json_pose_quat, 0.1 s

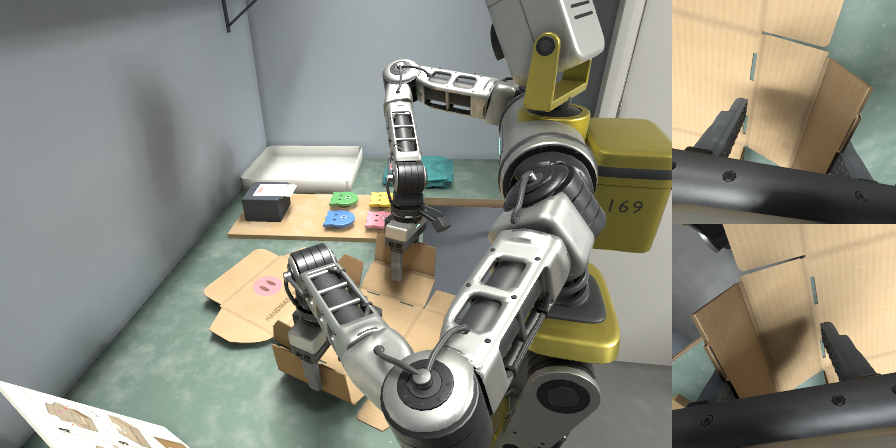R 277 -39 64, 2 7 -100, 24 97 7, 71. L 352 269 65, -1 -7 -100, 23 97 -7, 71. Base. Camera 142 763 643, 29 -82 -50, -95 -30 -6
{"right": {"position": [0.277, -0.039, 0.064], "rotation": [0.005, 0.122, 0.992, 0.035], "gripper": 0.071}, "left": {"position": [0.352, 0.269, 0.065], "rotation": [0.003, -0.118, -0.992, 0.034], "gripper": 0.071}, "base": [0.000, 0.000, 0.000]}

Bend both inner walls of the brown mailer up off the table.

{"right": {"position": [0.287, -0.041, 0.064], "gripper": 0.070}, "left": {"position": [0.361, 0.267, 0.064], "gripper": 0.070}}
